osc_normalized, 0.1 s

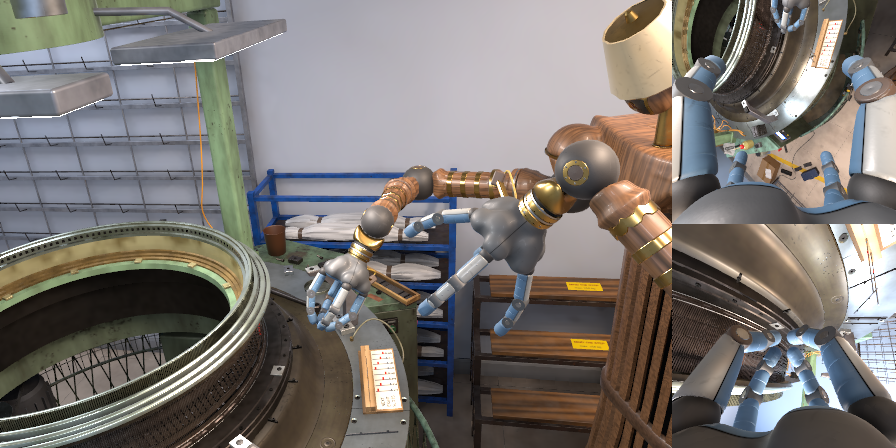R 805 -111 214, 59 27 -76, 2 94 35, 20, tips 0 -20 179, 20 0 179, 0 20 179, -20 0 179. L 602 256 510, 48 -43 -76, -70 -71 -4, 195, tips 0 110 179, 110 0 179, 0 -110 179, -110 0 179. Camera 906 1032 996, -12 -90 -41, -98 17 -7

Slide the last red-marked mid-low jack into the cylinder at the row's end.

[-0.052, 0.026, -0.010, -0.028, 0.032, 0.103, 0.80, 0.000, 0.000, 0.000, 0.000, 0.000, 0.000, 0.000, 0.000, 0.000, 0.000, 0.000, 0.000, 0.000, 0.000, 0.000, 0.000, 0.000, 0.000, -1.00, 0.000, 0.000, 0.000, 0.000, 0.000, 0.000, 0.000, 0.000, 0.000, 0.000, 0.000, 0.000]
